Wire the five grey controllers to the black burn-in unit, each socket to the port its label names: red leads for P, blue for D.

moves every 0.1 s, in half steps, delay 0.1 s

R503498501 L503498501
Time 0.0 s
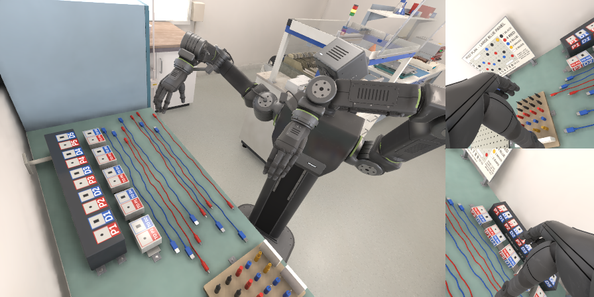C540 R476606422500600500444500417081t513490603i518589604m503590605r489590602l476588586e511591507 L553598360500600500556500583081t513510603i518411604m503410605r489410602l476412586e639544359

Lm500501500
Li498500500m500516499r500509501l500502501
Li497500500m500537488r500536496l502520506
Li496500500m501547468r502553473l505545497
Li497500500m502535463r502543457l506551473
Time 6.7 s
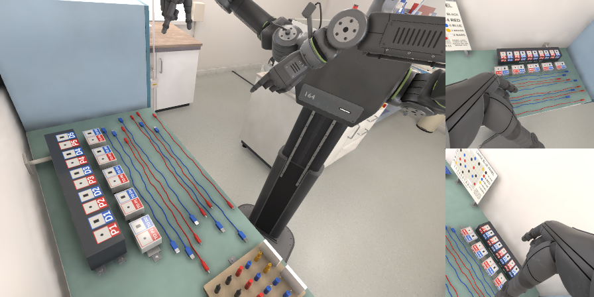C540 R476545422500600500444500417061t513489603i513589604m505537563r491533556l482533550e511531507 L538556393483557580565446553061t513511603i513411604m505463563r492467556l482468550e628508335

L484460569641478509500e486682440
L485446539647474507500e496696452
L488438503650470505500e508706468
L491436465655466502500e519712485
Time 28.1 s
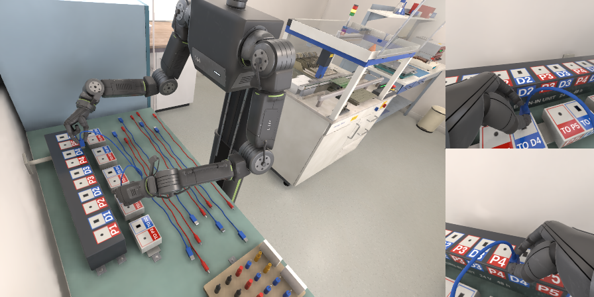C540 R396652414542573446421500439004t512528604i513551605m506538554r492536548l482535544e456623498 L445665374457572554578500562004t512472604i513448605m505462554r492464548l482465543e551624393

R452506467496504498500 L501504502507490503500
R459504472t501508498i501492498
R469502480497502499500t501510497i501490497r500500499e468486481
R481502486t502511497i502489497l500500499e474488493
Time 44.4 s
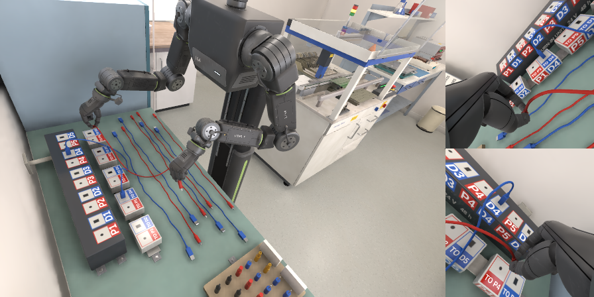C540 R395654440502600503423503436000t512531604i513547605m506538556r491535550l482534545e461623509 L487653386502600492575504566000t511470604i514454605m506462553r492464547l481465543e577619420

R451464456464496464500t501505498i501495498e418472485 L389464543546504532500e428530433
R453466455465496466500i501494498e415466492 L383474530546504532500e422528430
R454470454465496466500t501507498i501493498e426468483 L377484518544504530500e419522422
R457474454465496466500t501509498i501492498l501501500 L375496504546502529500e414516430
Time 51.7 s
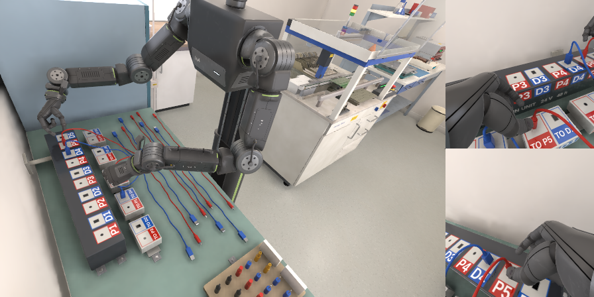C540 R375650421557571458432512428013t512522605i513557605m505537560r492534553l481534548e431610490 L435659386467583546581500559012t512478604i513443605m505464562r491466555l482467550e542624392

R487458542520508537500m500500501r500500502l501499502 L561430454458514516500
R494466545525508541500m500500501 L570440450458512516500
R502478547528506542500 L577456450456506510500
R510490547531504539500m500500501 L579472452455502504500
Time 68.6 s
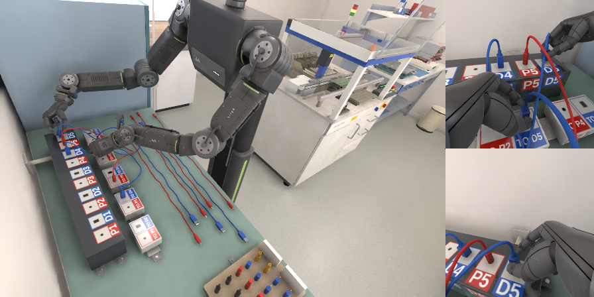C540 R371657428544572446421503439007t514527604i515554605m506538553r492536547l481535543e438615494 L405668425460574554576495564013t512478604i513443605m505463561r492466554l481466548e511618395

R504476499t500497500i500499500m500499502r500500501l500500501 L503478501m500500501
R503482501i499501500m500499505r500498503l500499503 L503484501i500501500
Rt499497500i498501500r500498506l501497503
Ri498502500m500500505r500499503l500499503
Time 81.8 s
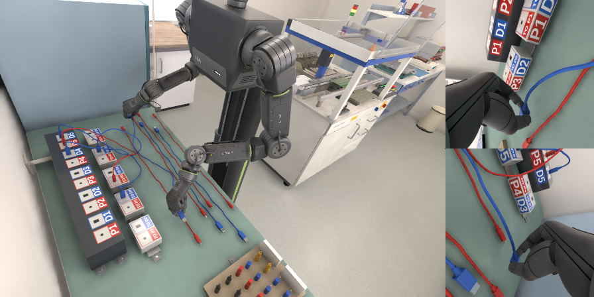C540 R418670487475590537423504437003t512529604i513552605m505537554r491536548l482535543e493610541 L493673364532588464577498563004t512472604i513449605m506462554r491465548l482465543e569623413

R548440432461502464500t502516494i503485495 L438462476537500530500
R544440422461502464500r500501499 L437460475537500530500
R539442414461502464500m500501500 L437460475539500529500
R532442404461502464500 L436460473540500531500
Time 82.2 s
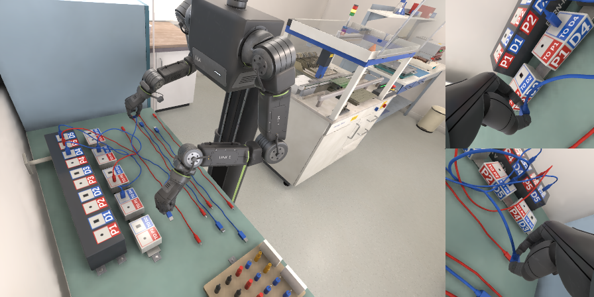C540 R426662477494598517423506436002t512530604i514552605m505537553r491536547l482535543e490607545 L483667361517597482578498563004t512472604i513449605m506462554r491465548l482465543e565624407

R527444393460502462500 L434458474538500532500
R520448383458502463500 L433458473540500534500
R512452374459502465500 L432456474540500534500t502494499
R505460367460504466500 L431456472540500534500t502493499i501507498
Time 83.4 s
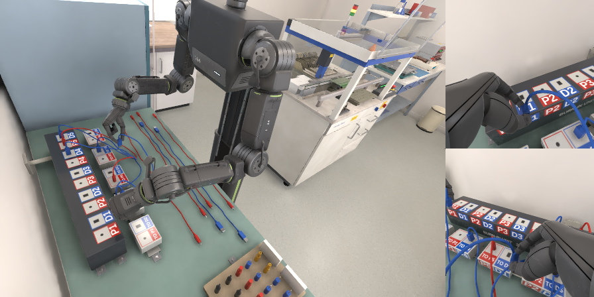C540 R428651413541580456423505436003t513530604i514552605m505538553r491537547l482535543e470625507 L449650350467583545579498561004t513472604i513449605m506462554r492464547l482465543e542623387

R473570431481508496500e460498462 L472510487519500518500
R481566457e473500470 L483516492512500511500
R487556477493504500500e484500477 L492518498
R493538490
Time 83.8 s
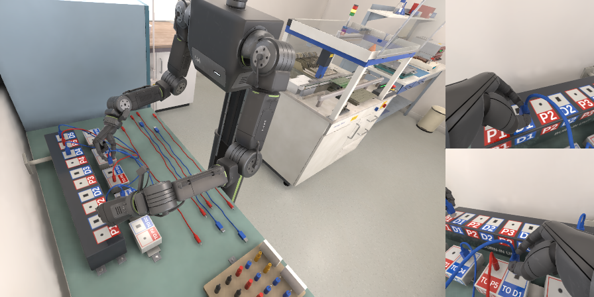C540 R425660403542574448422501438003t513530604i514552605m505538553r491537547l482535543e465625503 L444651348459574553579500561004t512472604i513448605m506462554r492464548l482465543e539622385

hold
Rt502513495i501487495
R501502502t501508498i500492498 L501500502
Rt501506498i500494498
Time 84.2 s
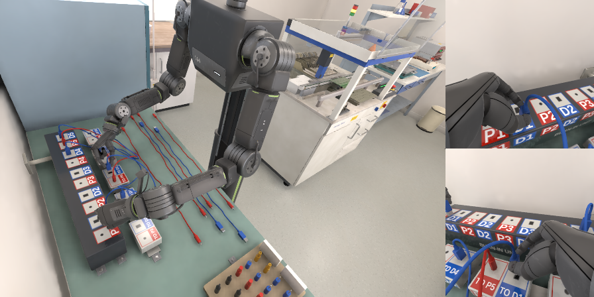C540 R424664401542573446421500439003t513530604i513552605m505538553r491537547l482535543e464625502 L444652348458573554579500561004t512472604i513448605m506462554r492464548l482465543e538622385

Rr500499501
Rm500499501
Rl500500501
R502498503 L502498503
L502496503
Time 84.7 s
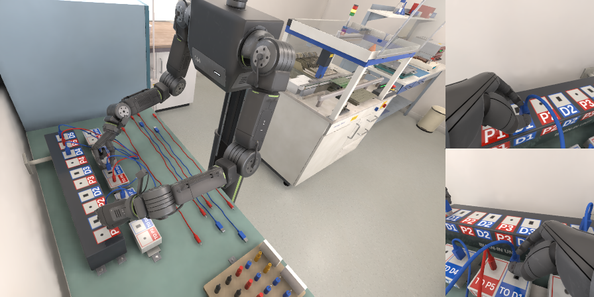C540 R424664401542573446421500439003t513529604i513552605m505537554r491536548l481535544e464625502 L444653348459573554579500561004t512472604i513448605m506462554r492464548l482465543e538622385

hold
hold
hold
R502500503497498502500 L491500494
R502502506495496503500 L480502485502500499500
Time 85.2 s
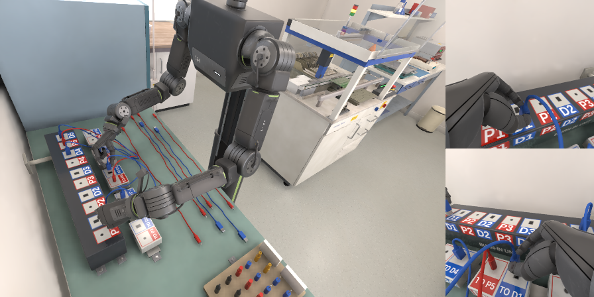C540 R424664401541573446421499439003t513529604i513552605m505537554r491536548l481535544e464625502 L444652348459573554579500561004t512472604i513448605m506462554r492464548l482465543e538622385

L471504478
R501502504497498502500 L467506476503500498500
L472504480
L478502486502498499500
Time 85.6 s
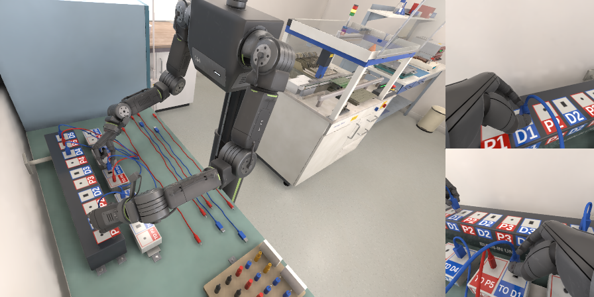C540 R424665402541573445422497438003t513529604i513552605m505537554r491536548l481535544e464625503 L439653344459573555579498561004t512472604i513448605m506462554r492464548l482465543e532620382

L489500491
L495500496
Rt500507498i501493498
hold
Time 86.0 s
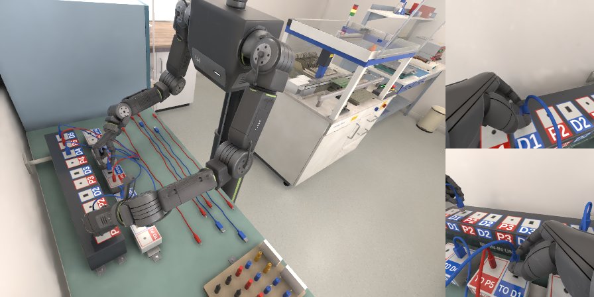C540 R424665402541573445422497438003t513529604i513552605m505537554r491536548l481535544e464625503 L437654343459573555579498561004t512472604i513448605m506462554r492464548l482465543e531619381

L500498500
hold
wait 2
R503498501502502499500
R503500501501502497500 L501500502501500502500
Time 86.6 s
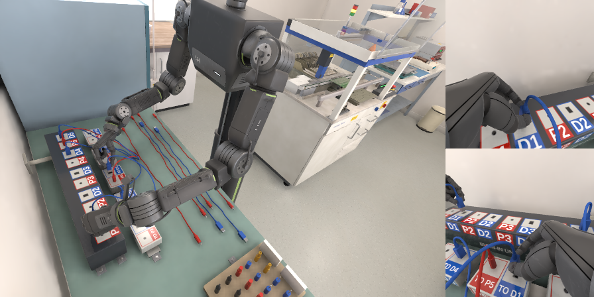C540 R424665402541573445422497438003t513529604i513552605m505537554r491536548l481535544e464625503 L437654343459573555579498562004t512472604i513448605m506462554r492464548l482465543e530619381

R503502501501502497500 L501504502
R501506502 L501506502
R501508502 L501508502
R501508502 L501508502
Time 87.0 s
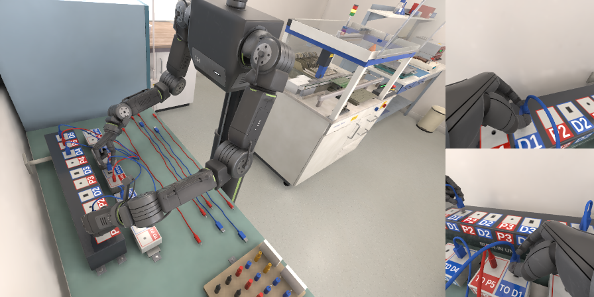C540 R424665402542572445421498438003t513529604i513552605m505537554r491536548l481535544e464625503 L437654343459572555579498562004t512472604i513448605m506462554r492464548l482465543e530619381

R501510502 L501510502
R501512502 L501512502
R501516502 L501514502
R502516503 L501516502
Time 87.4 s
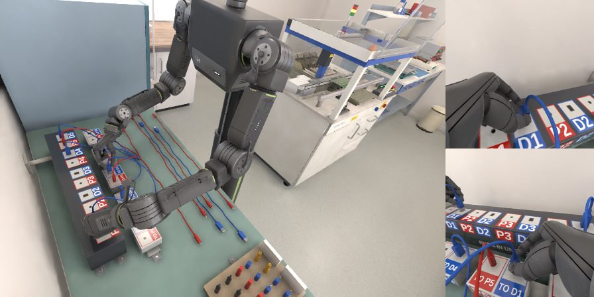C540 R424667402542572445421498438003t513529604i513552605m505537554r491536548l481535544e464625503 L437656342458572556579498562004t513472604i513449605m506462554r492464548l482465543e530619381

R501514502t499508498i501491498 Lt501492498i501507498r500500499
Rt499506498i501493498 Lt501494498i501506499
Rt499507498i501492498 Lt500493498i501507498
Rt499509497i501491497m500501499r500500499l500500499 Lt500491497i501509497
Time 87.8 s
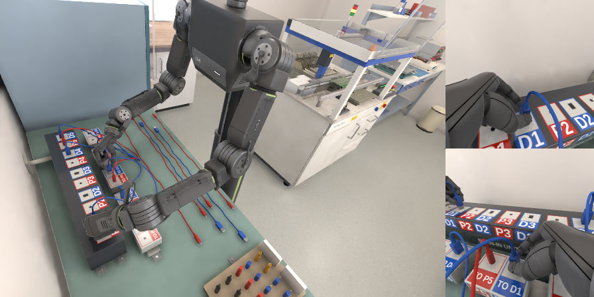C540 R424669402541572445421498438003t513529604i513552605m505537554r491536548l481535544e464625502 L437657342458572556579498562004t514472604i513449605m506462554r492464548l482465543e529619381

Rt500511496i502490496 Lt499490497i501510497m500500499
Rt500513496i502488496r500501499 Lt500488496i502512496
Rt500517494i503484494 Lt500484494i503515494
Rt501524490i504477490 Lt501477490i504523490
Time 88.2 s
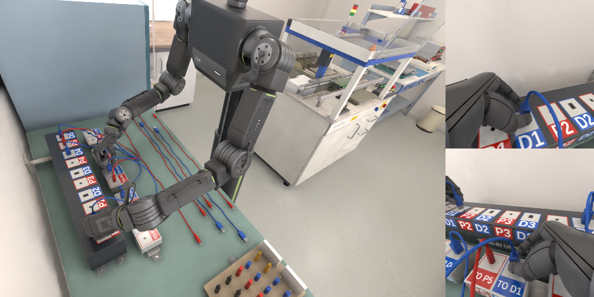C540 R424669402541572445421498438003t513529604i513552605m505538553r491536547l481535543e464625502 L437658342458572556579498562003t514472604i513449605m506462553r492464548l482465543e529619381

Rt501525489i504476489 Lt501476489i504523489
R501504502 L503504501
R501508502 L503508501i504523489r500500499e507496488
R501510502 L503510501e509494484
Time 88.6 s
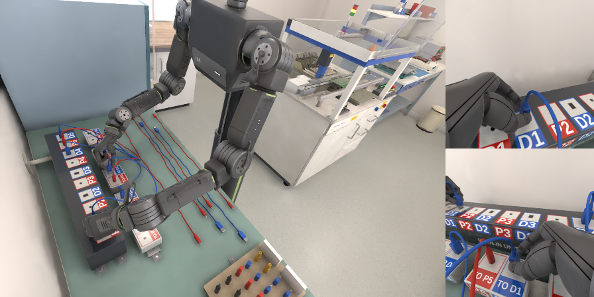C540 R424669402542572445421498438003t513530604i514551605m505538553r491536547l481535543e464625502 L437658342458572556579498562002t514471604i513449605m506462553r492464548l482465543e529619381

R503512501 L502512503e509494484
R503514501 L501514502e505496489
R503516501 L501514502e501498494
Le499500498
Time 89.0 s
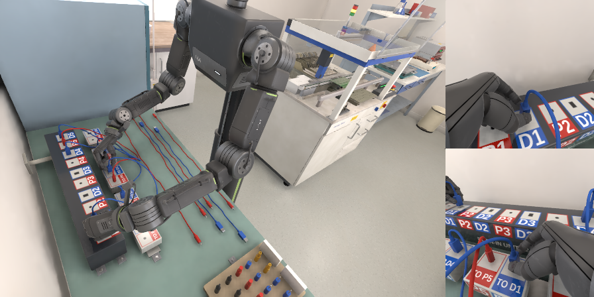C540 R424670402542572444421498438002t513530604i514551605m505538553r491536547l481535543e463625502 L437659342458572555579498562002t514471604i513449605m506462553r492464547l482465543e531618379

hold
L501510502501500497500
hold
Lt499477490i505524489l500500499
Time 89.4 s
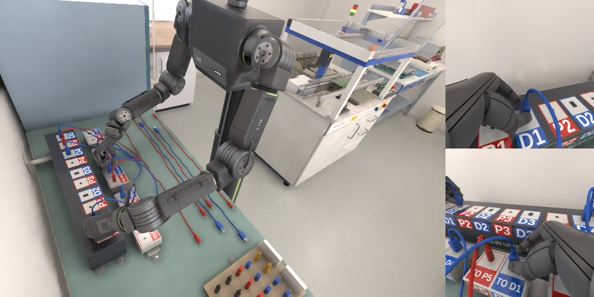C540 R424670402541572444421498439002t514530604i514551605m505538553r491536547l481535543e463625502 L437659342458572555579499562002t515470603i513449605m506462553r492464547l482465543e530618378

hold
R502508499t500519492i502482492 L502508503t499483493i504518492
R502502499t500507498i501493498 L501502502t499494498i501507498l500500501
R501496497t500499500i501500500 L501496502t500501500i498500500
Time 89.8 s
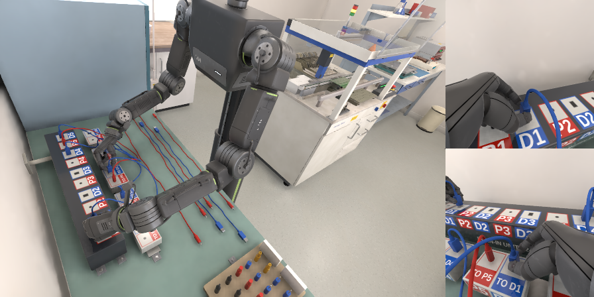C540 R424670402541572444421498438002t514530604i513551605m505538553r491536547l481535543e463625502 L437659342458572556579498562002t515470604i516449605m506462553r492464547l481465542e530618378

Rt500499500i501501500 L498492501i494498500
R502492499t499498500i500502500 L501492502t500501500i498498500
R503486501t500498500i500502500 L502486503t500501500i499498500
R504478502t500497500i500503500 L504478502t500502500i500497500
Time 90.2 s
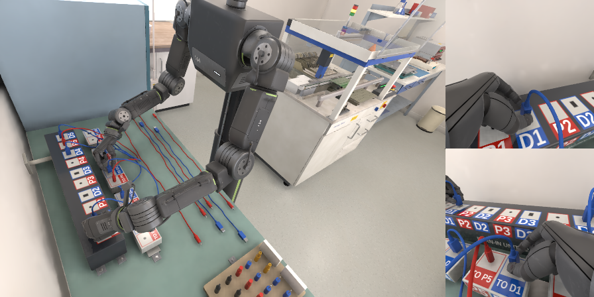C540 R424670401542572445421498438007t514527604i514554605m506538553r491536547l481535543e464625502 L437659342459572556579497562006t515474604i513447605m506462553r492464547l481465543e531618378

R504474502i500501500 L502472503i500499500
R501472502t500497500m500499503r500498502l500499503 L501470502t499503500m500501503r500501502l501501502
R501478502t499497500i499500500m500498506r500499502 L501476502i500499500m500500505r500502505
R501484502t499498500i499501500m500498506r500498505l501499505 L501484502t498502500m500500505r500500504l501502503
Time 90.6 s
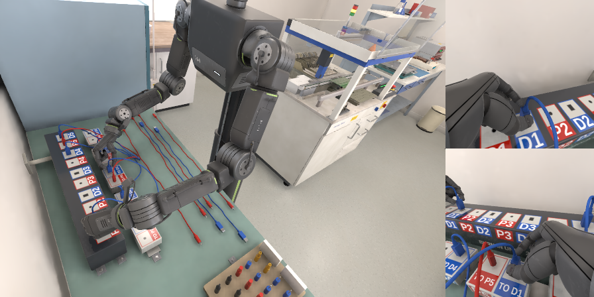C540 R424666402542572445421498438010t514524604i514555605m506537555r492535548l481534544e464625503 L437655342459572556579497562009t515476604i513445605m506463554r492465548l482466544e532618378

Rm500500505r500500504 Lm500500504r500500502l501502503
Rm500501504r500500503 Lm499499503r500500502
Rm500500502r500500502l500500501 Li499499500m499500502
Rt500503500i500499500m500500502r500499503l500499502 Lt499498500i499502500m500501503r500501504l500499503
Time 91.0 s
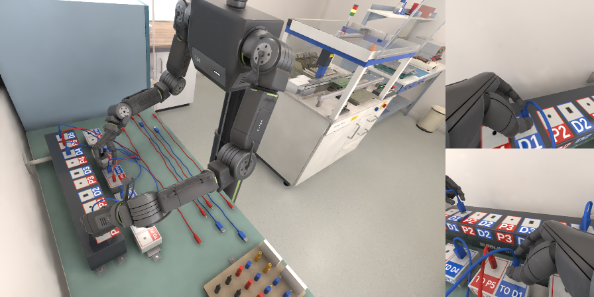C540 R424665402542572445421498438012t513522604i513556605m506537560r492535552l482533548e464625503 L437654342459572556579497562011t513477604i513444605m506463559r492465552l482468547e532618378

Rt500505500i500497500 L501498502t500496500i500504500m500501503
Li500505500
Rt500505500i500496500 Lt500497500i500505500
Rt500504500i500496500 Lt500497500i501505500
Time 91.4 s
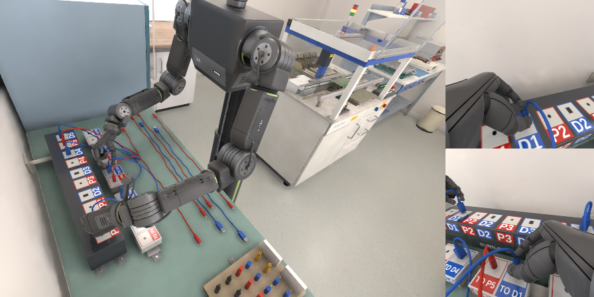C540 R424665402542572445421498438007t513526605i513554605m506536562r492534555l482532550e464625503 L437653342459572556579497562006t513474604i513447605m505464562r492466555l482467550e532618378

Rt499504500i500496500 Li501505500
Rt499504500i500496500 Lt500497501i501505500
Rt499505500i500496500 Lt500497501i501505500
Rt500502500i500498500 Lt500498500i500501500
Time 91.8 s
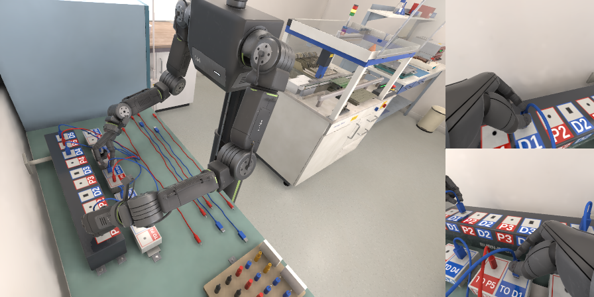C540 R424665402542572445421498438000t513531605i513550605m506536562r492534555l482532550e464625503 L437653342459572556579497562001t513472604i514452606m505463563r492466555l482467550e532618378

Rt501505498i501496498m500500499 Lt500496498i500505498m500500499l500500499
Rt501509496i501491496m500500497r500500498l501500498 Lt501492497i501509496m500500497r500500498l500500498
Ri501492497
Ri501492498m500500497r500500497 Lt501491497i502509497m500500497r500500497l501500498
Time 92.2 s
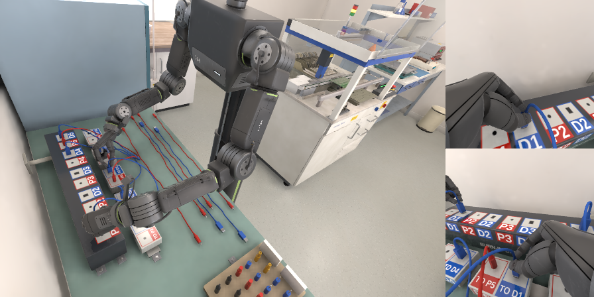C540 R424665402542572445421498438000t513532604i513549605m506537561r492534555l482532550e464625503 L437653342459572556579497562000t513471604i514454605m505463561r492466555l482467549e532618378

R501502502m500500497l501500498 L501502502m500500497l501500498
R501506502r500500498 L501506502r500500498
R501510502m500500497r500500498l501500498 L501510502i501509497m500500497r500500498l500500498
R501514502 L501514502r500500498l500500498
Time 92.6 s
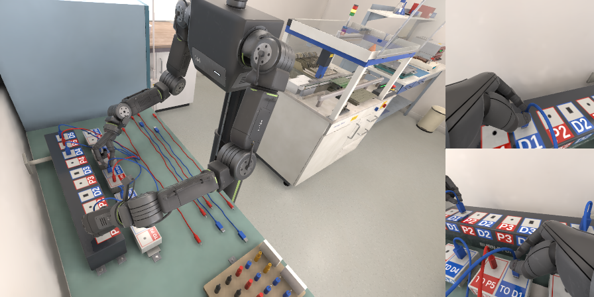C540 R424665402542572445421498438000t513532604i513549605m506537558r492534552l483532547e464625503 L437654342459572556579497562000t513470604i515454606m505463558r492466552l483467547e532618378

R501516502m500500497r500500498l500500498 L501516502m500500498r500500498
R503518501 L501518502i501509497m500500498r500500498l500500498
R503522501m500500498r500500498 L501522502
R503524501 L501526502
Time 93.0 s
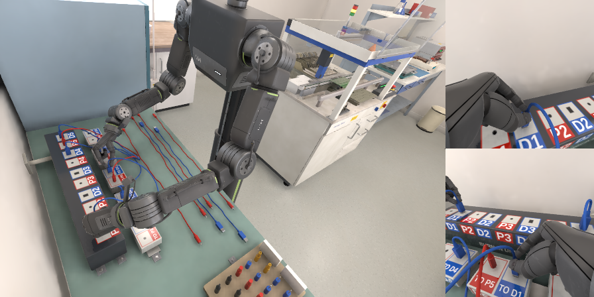C540 R424666402541572444421497439000t514533604i513549605m506537554r492533550l483532545e464625502 L437654342458572556579498562000t513470604i515455605m505463555r492467550l482467545e531618378

R503526501i501492497m500501499r500501498l500501499 L502528503m500499498r500499499l500499499
R503528501 L501526504
L502524506
hold
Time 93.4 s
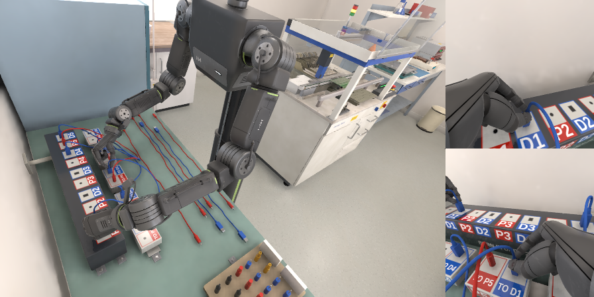C540 R424667402541572444421497439000t515532604i514548605m506538553r492534548l482533544e463625502 L437655342458572555579499562000t514470604i515455606m505462553r492466548l482466543e531618378

R504520499 Lr499499499l500499499
hold
Rr499501499l500501499
hold
R504518499t499507498i500494498r500501500 L499522506r500499500
R503510501t500502500i500498500r501500500l500500501 L501510504t499495499i500505498m500501502r500500501l500500501
R501500502t500499500i500501500r501499501 L501500502t499502500i499496499m500502506r500501505l501502504
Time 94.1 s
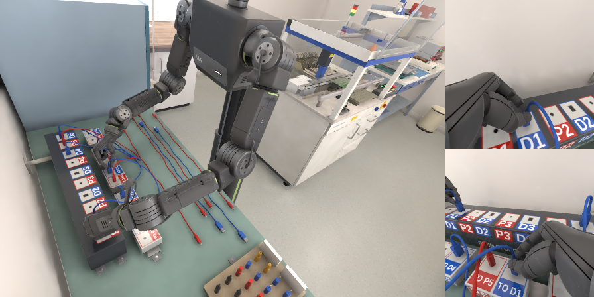C540 R424667402541572443421497439000t515532604i514548605m506538553r491535547l482534543e463625502 L437656342457572555578499562000t514470604i515455606m505462552r491465547l482465543e531618378

R501498502t500498500i500501500 L501498502t499506501i498491500m500500507l500501505
Rt500498500i500502500l500499500 Lt499507501i498490500m500499506l501502506
R501496502 L501494502t498507500i497490500m500500502r500500502
R503492505 L504492502t498505500i499496500m500500502r500500502
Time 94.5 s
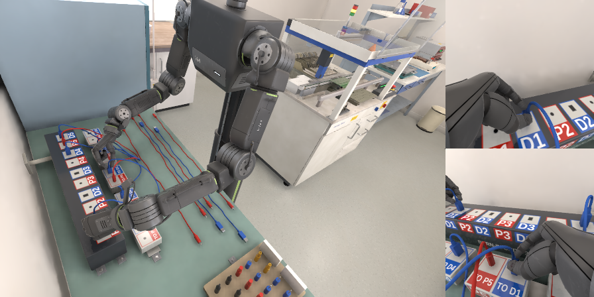C540 R423667402542572445421498438002t515529604i514550605m506538553r492534548l482534544e464625503 L437656341459572556579497562008t514475605i513446605m505463560r491466552l482467549e532618378

R499484510 L508484497t499502500i499500500l500500501
R496474515501500502500t499499500m500500501r500500501l501500501 L510476493497500499500t500499500i500501500m500500502r500500502
R490458524503500505500i499500500m500499503 L516464484493500497500
R487444535507502510500t498498500i499501500m500499504r499500503l500500502 L524454479488500496500
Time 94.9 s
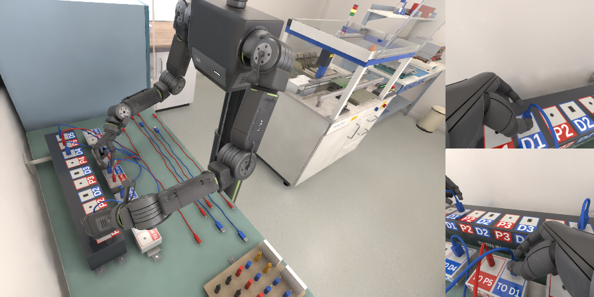C540 R423665403541572445421498438003t515529604i514551605m506538553r492534548l482533544e464625504 L438654341459572555579497562012t512478605i512444605m505463561r491466554l482467550e532618377

R486432551512502518500m500499505r499500503l500500503 L535448474478498493500
R489428565515504526500t499498500m500500504r500499503 L546448472469496490500
R489432577521506532500t499499500i500501500m499500504r500499503 L557458474461496485500
R492440585526506535500t499499500l500500501 L563470479458496480500
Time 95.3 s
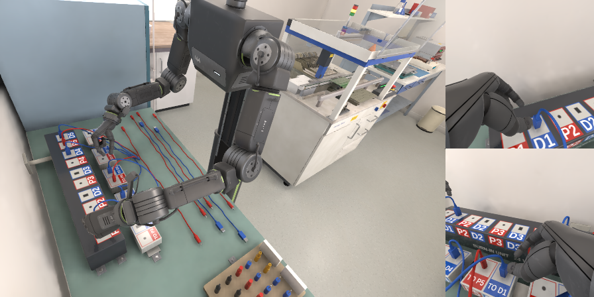C540 R421656409535578448421495439004t514527604i513552605m506536559r492534552l482533547e465624509 L442647337461579548578501562010t512477604i513444605m505463562r492466555l482467550e537617375

R496452587530506538500r500500502l500500501 L567486489456496477500
R497462589535506537500m500500502l500500501 L570498494456496474500
R500472587537506538500l500500501 L573512501456496474500
R502480585539506536500r500501501l500500501 L575520507458496473500
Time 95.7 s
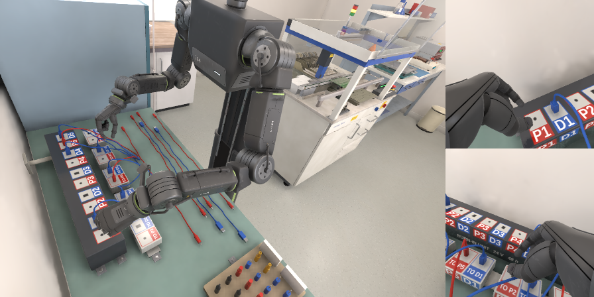C540 R419648425514591462421488440006t513526604i513553605m505536562r492533554l482533548e470622520 L454644333472593524577507563010t512477604i513444605m505463562r492466555l482467550e549618375

R504488582540506534500l501500502 L575528515457496471500
R506496580540506534500 L577534521458498470500
R505504579540506534500 L577540525458498470500
R505510576541506533500 L579544529461498471500
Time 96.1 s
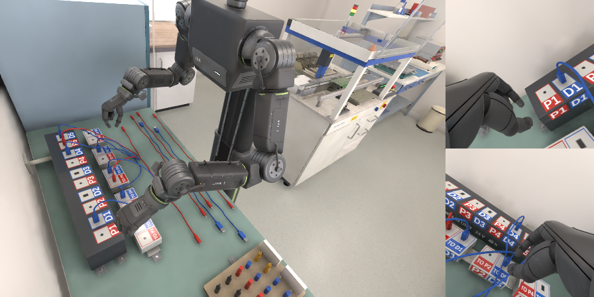C540 R418646436498598479421486440006t513526604i513553605m505536562r492534555l482533550e473620525 L465648334484599504577509563010t512477604i513444605m505463562r492466555l482467550e556619379

R505516576541506533500 L582546532461496471500
R506522573541506533500 L582548536460498469500
R505528572541506533500 L583550538460498469500
R501534569543506531500 L583552541460498469500
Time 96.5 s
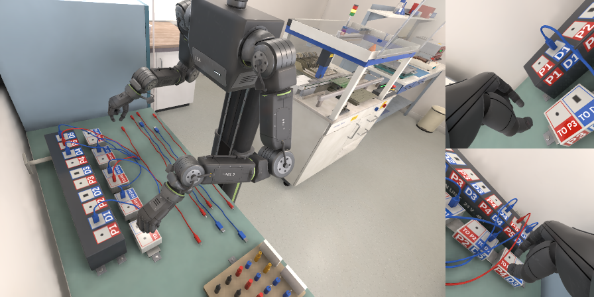C540 R418648449480598501422484440006t513526604i513553605m505536562r492534555l483533550e479618530 L478655338500599483578511562010t512477604i513444605m505463562r492466555l482467550e566619387

R500540568543508531500 L584552542460498469500
R497546567544506530500 L584554542460498469500
R495554564543506529500 L582552544460496469500
R492560560545506528500 L578550541460496466500
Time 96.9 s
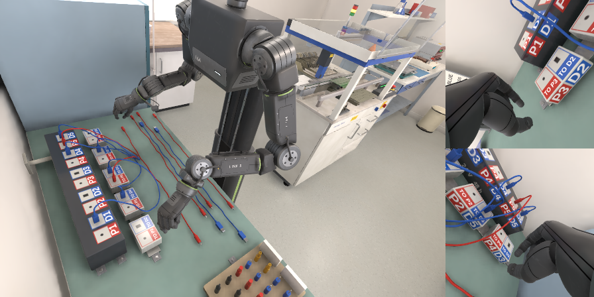C540 R418654460464590523422485439006t513526604i513553605m505536562r492534555l483533550e485617532 L491663343516591463579511561010t512477604i513444605m505463562r492466555l482467550e573620398

R491564552544506523500 L571546537463496467500
R490568543542506520500 L560540532466496467500
R489570534534506515500 L549538527471496471500
R490572528529504512500 L541534521476496475500
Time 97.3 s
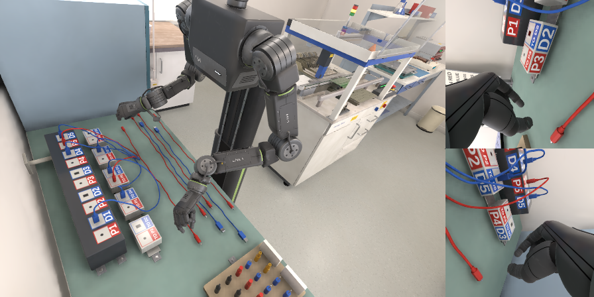C540 R415664470453575547422489438006t513526604i513553605m505536562r492534555l483533550e488618529 L504671349534576445579509560010t512477604i513444605m505463562r492466555l482467550e577619411

R492568520520504508500 L529530514483498482500
R495558513512502504500 L518524509
R497540507 L509516503
R499522503503500501500e491504497 L504510502
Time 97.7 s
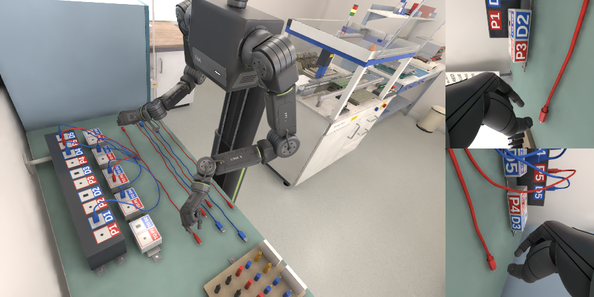C540 R414673474451567555421492439006t513526604i513553605m505536562r492534555l483533550e488619526 L509675351541568439579507561010t512477604i513444605m505463562r492466555l482467550e577620413

hold
hold
hold
hold
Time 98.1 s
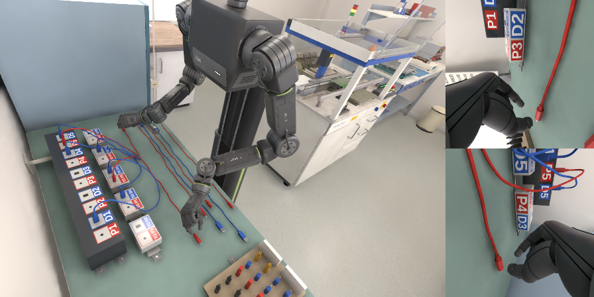C540 R414676474451567556421493439006t513526604i513553605m505536562r492534555l483533550e487620526 L509676352541567438579507561010t512477604i513444605m505463562r492466555l482467550e576620414

hold
hold
R500500500 L501500497
hold
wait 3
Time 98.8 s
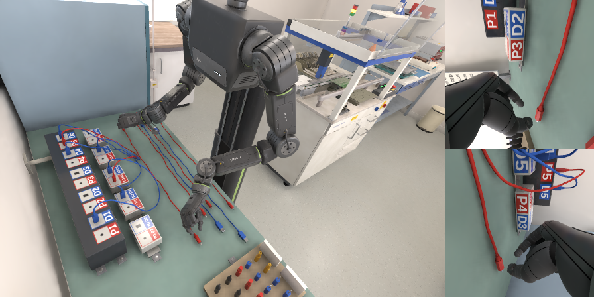C540 R414676474451567556421493439006t513526604i513553605m505536562r492534555l483533550e486620526 L509676351541567439579507561010t512477604i513444605m505463562r492466555l482467550e576620413

R500510500 L500510500
R501520497 L500522500497498499500
R501528497 L500530500
R501530497 L500530500
R500528500 L500528500
